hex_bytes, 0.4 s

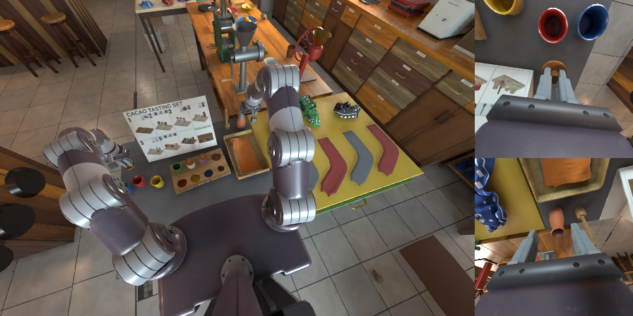R 57 653 641, -10 94 33, -96 0 -29, 66. L -567 733 376, -1 100 1, -96 -1 -29, 15. Base. Camera 844, 0 87 49, 100 0 0

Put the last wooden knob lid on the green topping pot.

8008008008008008004D38C45027D38077FB801DDE800800800
